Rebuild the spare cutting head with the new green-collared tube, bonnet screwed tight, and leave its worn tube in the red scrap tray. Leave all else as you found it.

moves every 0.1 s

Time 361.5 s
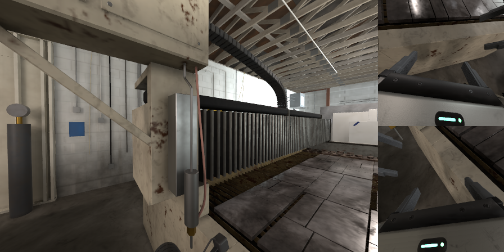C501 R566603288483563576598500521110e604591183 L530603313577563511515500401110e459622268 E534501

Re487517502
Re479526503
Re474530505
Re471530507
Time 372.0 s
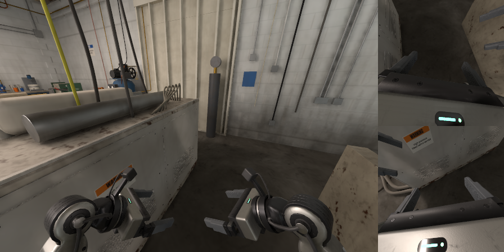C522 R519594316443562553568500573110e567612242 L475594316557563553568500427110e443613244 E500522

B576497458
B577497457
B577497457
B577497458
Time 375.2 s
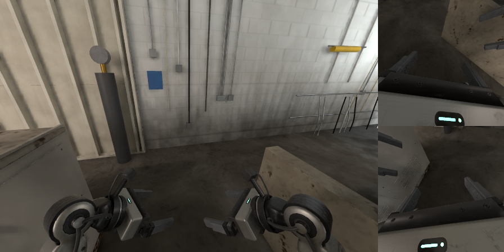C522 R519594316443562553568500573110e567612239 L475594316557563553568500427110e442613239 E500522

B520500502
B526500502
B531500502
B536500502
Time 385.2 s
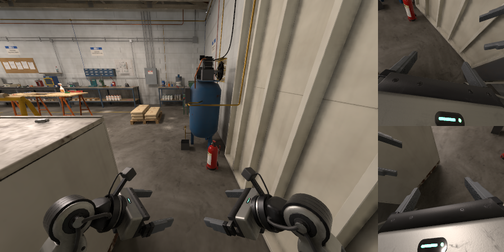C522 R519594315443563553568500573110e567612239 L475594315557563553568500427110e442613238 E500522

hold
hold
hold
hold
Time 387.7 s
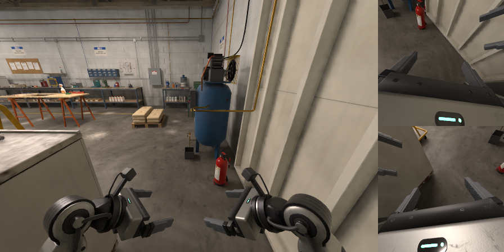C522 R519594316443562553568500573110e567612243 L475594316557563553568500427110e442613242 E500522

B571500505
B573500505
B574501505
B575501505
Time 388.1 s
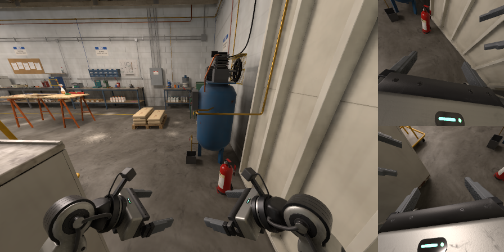C522 R519594316443562553568500573110e567612239 L475594316557563553568500427110e442613239 E500522

B576500505
B577500505
B577500505
B576500505
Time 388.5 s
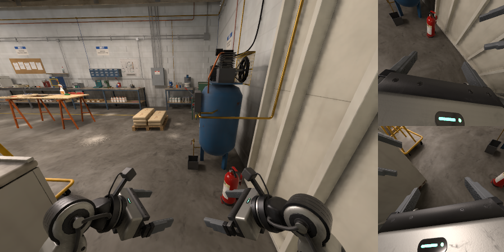C522 R519594316443562553568500573110e566612243 L474594316557563553568500427110e442613243 E500522

B576500505
B575501505
B574501505
B572500505
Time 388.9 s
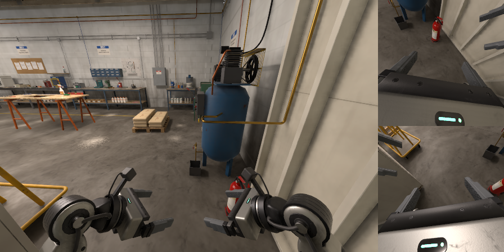C522 R519594316443563553568500573110e567612239 L475594316557563553568500427110e442613239 E500522

B570500505
B568500504
B566500504
B563500504
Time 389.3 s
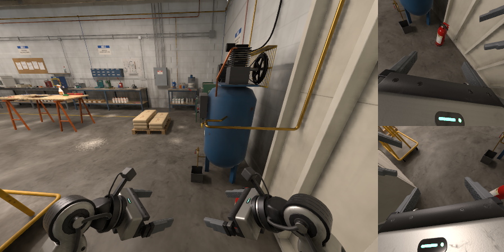C522 R519594316443562553568500573110e567612239 L475594316557563553568500427110e442613239 E500522

B560501504
B557501504
B553500504
B550500504
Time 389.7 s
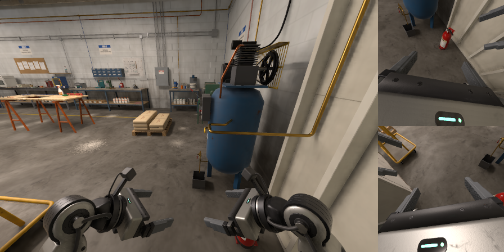C522 R519594316443563553568500573110e567612239 L475594316557563553568500427110e442613238 E500522

B546500503
B542500502
B537500502
B533500502
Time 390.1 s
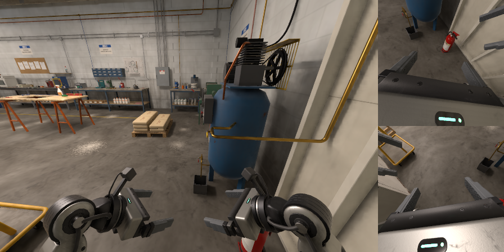C522 R519594316443562553568500573110e567612239 L475594316557563553568500427110e442613239 E500522

B528500502
B524500502
B519500502
B514500501
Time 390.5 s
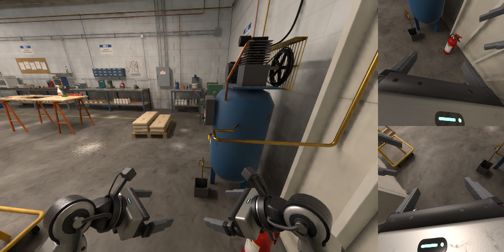C522 R519594316443562553568500573110e567612240 L475594316557563553568500427110e442613239 E500522

B509500500
hold
B502500501
B504500502
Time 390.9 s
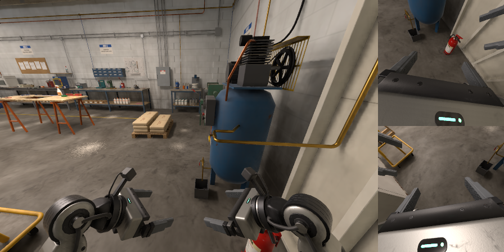C522 R519594316443562553568500573110e567612239 L475594316557563553568500427110e442613239 E500522

B508500503
B512500505
B516500507
B519500508
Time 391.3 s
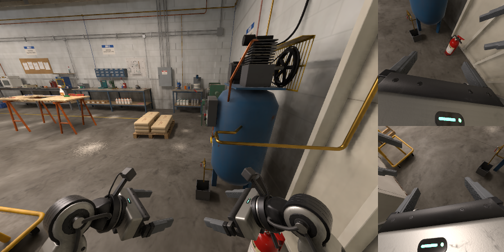C522 R519594316443562553568500573110e567612239 L475594316557563553568500427110e442613239 E500522

B522500509
B526500511
B530501512
B533501514
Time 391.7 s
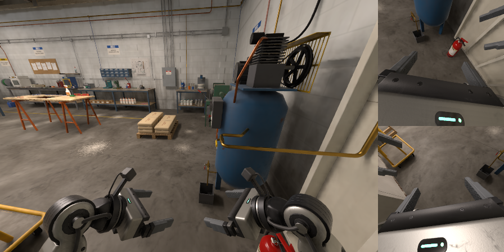C522 R519594316443562553568500573110e566612241 L475594316557563553568500427110e442613240 E500522

B536501515
B539500517
B542500518
B545501519
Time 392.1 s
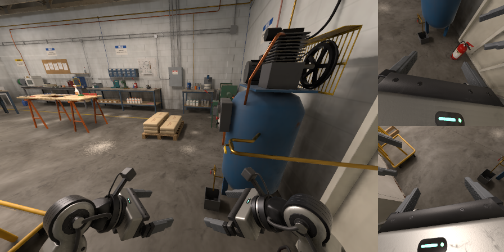C522 R519594316443562553568500573110e567612239 L475594316557563553568500427110e442613239 E500522

B548501520
B551501521
B554501522
B556501524
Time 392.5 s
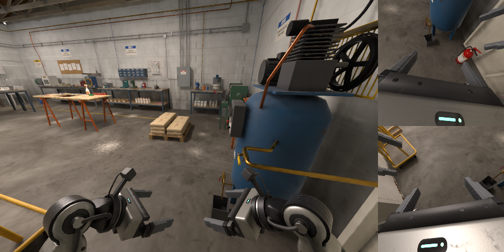C522 R519594316443562553568500573110e567612239 L475594316557563553568500427110e442613239 E500522

B558501525
B561502526
B564502526
B566502527
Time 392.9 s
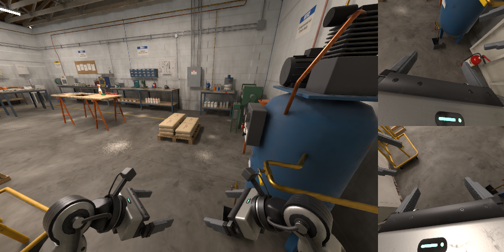C522 R519594316443562553568500573110e566612244 L474594316557563553568500427110e442613242 E500522

B567502528
B569502529
R499500500 L499500500 B570502530
B572502531
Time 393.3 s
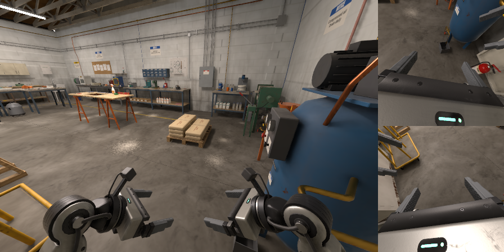C522 R519594316443562553568500573110e566612244 L475594316557563553568500427110e442613242 E500522

B573502531
B575502531
B576502532
B577502532
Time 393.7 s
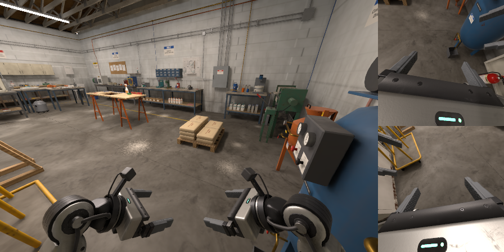C522 R518594316443562553568500573110e566612244 L474594316557563553568500427110e442613242 E500522

B577502533
B577502533
B578502533
B578503532
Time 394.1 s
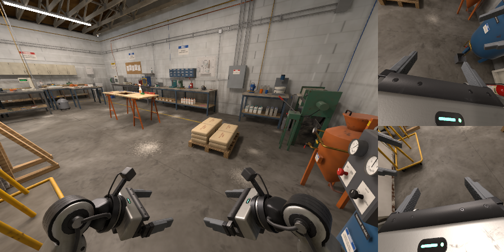C522 R519594316443562553568500573110e566612239 L474594316557563553568500427110e442613239 E500522

B578503533
B578502533
B578502533
B577502532
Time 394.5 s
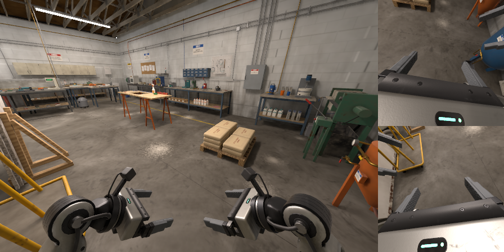C522 R518594316443562553568500573110e566612239 L474594316557563553568500427110e442613239 E500522

B576502532
B575502532
B574502531
B573502530
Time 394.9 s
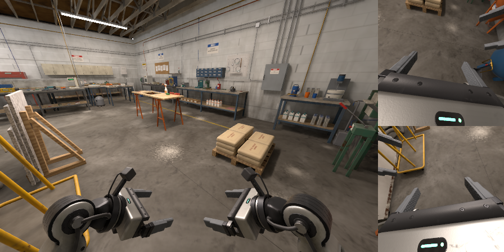C522 R518594316443562553568500573110e566612239 L474594316557563553568500427110e442613239 E500522

B572502530
B571502530
B569502529
B567502528
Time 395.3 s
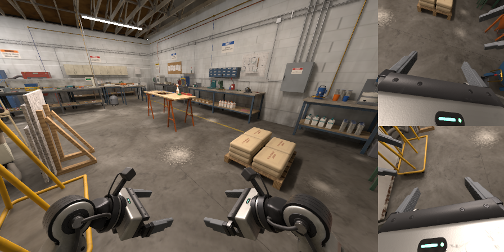C522 R519594316443563553568500573110e567612239 L474594316557563553568500427110e442613239 E500522

B565502527
B562502527
B560501526
B558501524
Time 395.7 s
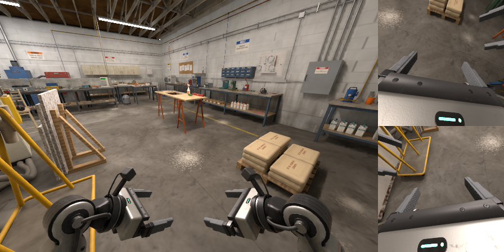C522 R519594316443563553568500573110e567612239 L474594316557563553568500427110e442613239 E500522

B556501523
B553501522
B550501521
B547501520
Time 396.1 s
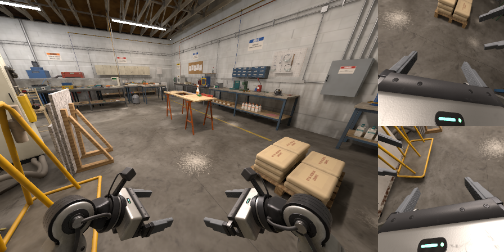C522 R519594316443562553568500573110e567612239 L474594316557563553568500427110e442613239 E500522

B545501519
B542501518
R501500500 L501500500 B538501516
B535500515
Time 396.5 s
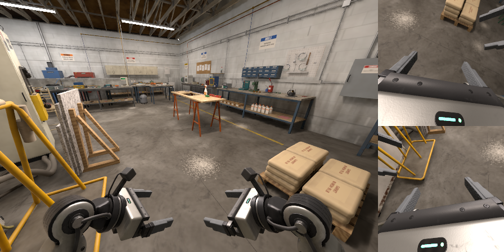C522 R519594316443562553568500573110e567612239 L475594316557563553568500427110e442613238 E500522

B531500513
L500500500 B528500512
B525500510
B522500509
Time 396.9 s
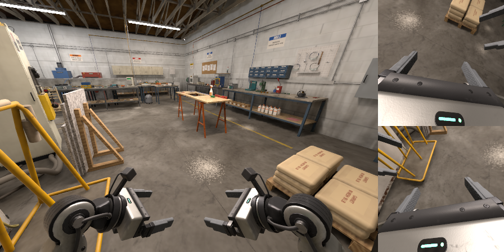C522 R519594316443562553568500573110e567612239 L475594316557563553568500427110e442613239 E500522

B518500508
B514500506
B510500504
B507500503
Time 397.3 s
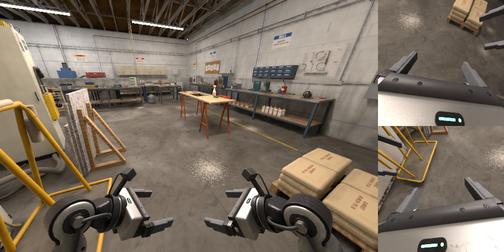C522 R519594316443562553568500573110e567612239 L475594316557563553568500427110e442613239 E500522

hold
B504500501
B509500501
B519500503
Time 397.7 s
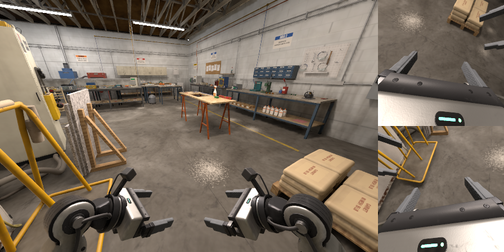C522 R519594316443562553568500573110e567612240 L475594316557563553568500427110e442613239 E500522

B528500504
B537501505
B544501506
B551500508
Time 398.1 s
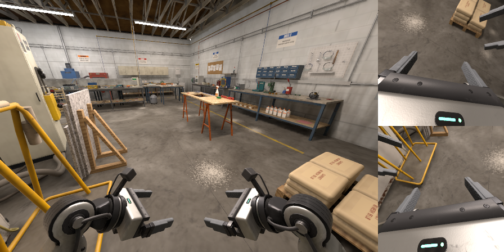C522 R519594316443562553568500573110e567612242 L475594316557563553568500427110e442613241 E500522

B557500509
B562500509
B566501510
B569501510
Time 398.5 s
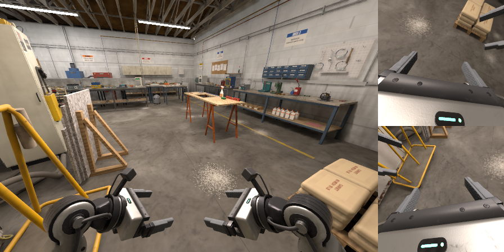C522 R519594316443562553568500573110e567612243 L475594316557563553568500427110e442613242 E500522

B570501511
B571501511
B571501511
B569500510
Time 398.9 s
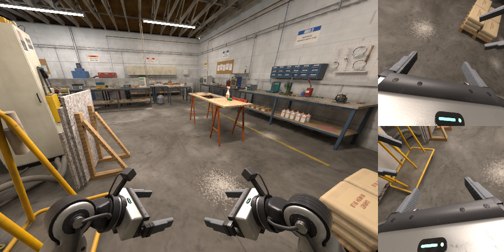C522 R519594316443562553568500573110e567612239 L475594316557563553568500427110e442613239 E500522

B566500510
B563501509
B558501509
B552500508
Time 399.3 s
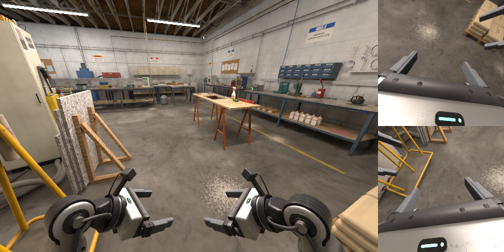C522 R519594316443563553568500573110e567612239 L475594316557563553568500427110e442613238 E500522

B545500507
B537500505
B529500504
B521500503
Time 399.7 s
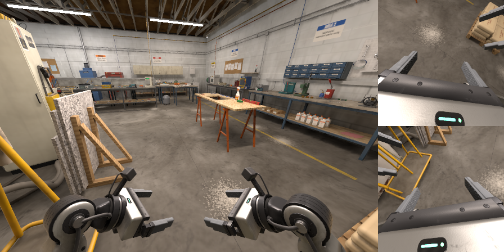C522 R519594316443563553568500573110e567612240 L475594316557563553568500427110e442613240 E500522

B512500502
hold
hold
B500500500
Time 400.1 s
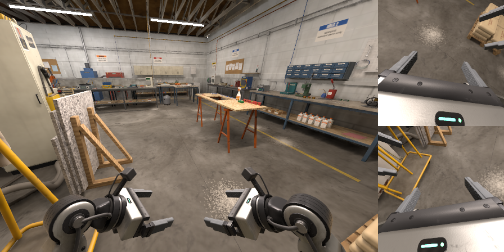C522 R519594316443562553568500573110e567612239 L475594316557563553568500427110e442613239 E500522

B506500502
B517500507
B531500513
B544501518
